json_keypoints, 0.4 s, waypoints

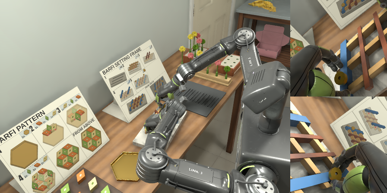R 461 -303 68, 0 0 -100, 98 21 -1, 17, tips 12 31 124, 24 64 126, 6 63 125, -10 42 56, -22 42 51. L 445 -100 66, 0 1 -100, -96 29 0, 45, tips 14 -16 124, 24 -76 125, 7 -77 125, -10 -40 62, -21 -39 57. Base. Camera 157 747 932, 29 -75 -59, -95 -32 -7
{"right": {"points": [461.1, -302.0, 187.5, 442.3, -306.6, 67.6, 478.9, -298.5, 67.4], "thumb": [12.1, 31.1, 123.8], "index": [24.0, 63.7, 125.8], "middle": [6.5, 63.4, 124.7], "ring": [-9.7, 42.5, 55.7], "little": [-22.1, 41.6, 50.6]}, "left": {"points": [444.8, -100.9, 186.5, 413.7, -90.7, 66.5, 476.3, -109.4, 66.5], "thumb": [14.2, -16.5, 124.4], "index": [23.6, -76.3, 125.2], "middle": [6.7, -77.2, 125.1], "ring": [-9.7, -39.7, 61.9], "little": [-21.4, -39.2, 57.1]}, "base": [0.0, 0.0, 0.000]}

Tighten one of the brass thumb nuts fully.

{"right": {"points": [460.5, -301.6, 188.8, 448.5, -304.7, 68.9, 470.6, -300.0, 68.7], "thumb": [30.1, 63.0, 108.9], "index": [20.9, 43.2, 117.8], "middle": [5.7, 49.6, 118.8], "ring": [-9.9, 42.0, 56.2], "little": [-21.8, 41.6, 50.5]}, "left": {"points": [445.3, -98.8, 187.3, 414.6, -88.7, 67.4, 476.4, -107.1, 67.3], "thumb": [15.1, -17.7, 124.2], "index": [23.5, -76.1, 125.2], "middle": [6.7, -76.4, 125.1], "ring": [-9.7, -39.4, 65.4], "little": [-20.7, -38.8, 59.3]}}
